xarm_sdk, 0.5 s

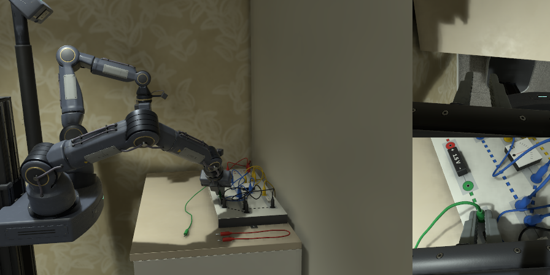R 627 42 859, 21 61 -76, 94 -33 0, 11. L 342 322 1068, 1 0 -100, 0 -100 0, 25. Base. Camera 461 -1405 1371, 8 98 -20, 100 -9 -3
right.set_servo_cartesian([626.6, 41.5, 859.0, -179.8, -40.4, 70.4])
right.set_gripper_position(82)
left.set_servo_cartesian([342.0, 322.3, 1068.0, 179.9, -0.7, -0.2])
left.set_gripper_position(190)
base.move(0.0, 0.0, 0.0)

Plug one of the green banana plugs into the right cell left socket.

right.set_servo_cartesian([626.7, 41.4, 858.1, -179.5, -40.3, 70.5])
right.set_gripper_position(0)
left.set_servo_cartesian([342.3, 322.5, 1068.2, 180.0, -0.7, -0.2])
